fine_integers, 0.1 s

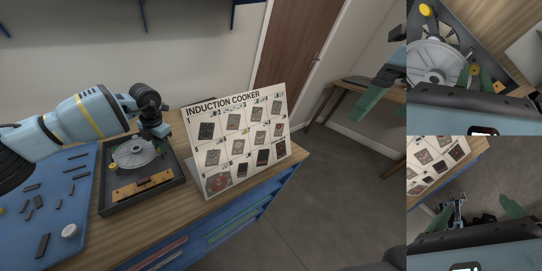R 402 -420 1155, 0 0 -100, 0 -100 0, 110. L 586 107 928, 0 0 -100, -63 -78 0, 22. Base. Camera 203 -11 1307, 75 -10 -65, -13 -99 0
40203,-42004,115478,31415,-10,9,11000,58642,10738,92760,-29614,10406,-55,2240,0,0,0

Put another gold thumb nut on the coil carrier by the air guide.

40203,-42005,115476,31416,-11,9,11000,58645,10715,92780,-30080,8967,-52,38,0,-2,1
